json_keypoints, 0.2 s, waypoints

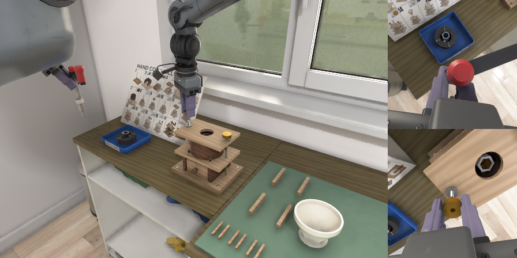R 452 -191 989, -1 0 -100, -73 -69 0, 26. L 453 239 1044, 23 -52 -82, -91 -42 0, 15. Base. Camera -299 -462 1366, 83 28 -49, 30 -95 -3
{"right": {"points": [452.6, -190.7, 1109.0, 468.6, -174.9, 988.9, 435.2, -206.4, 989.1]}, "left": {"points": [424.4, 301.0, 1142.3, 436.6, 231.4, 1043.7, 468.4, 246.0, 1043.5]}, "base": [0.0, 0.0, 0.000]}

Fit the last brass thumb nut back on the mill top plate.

{"right": {"points": [453.3, -190.0, 1097.0, 459.7, -182.9, 976.9, 445.4, -196.9, 977.0]}, "left": {"points": [424.7, 301.5, 1143.3, 443.8, 234.7, 1045.0, 462.0, 243.1, 1044.9]}}
